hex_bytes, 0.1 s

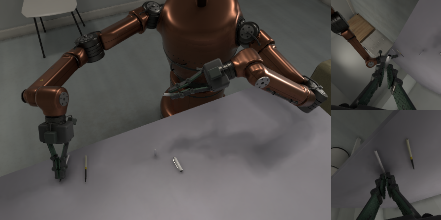R -371 808 388, -3 81 -59, 100 0 -5, 4. L 30 631 602, -92 34 -20, 34 46 -82, 10. Camera 1585, 0 77 64, 100 1 0

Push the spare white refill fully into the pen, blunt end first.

7B58207757DD8037D2FFF800800800800800800FFD
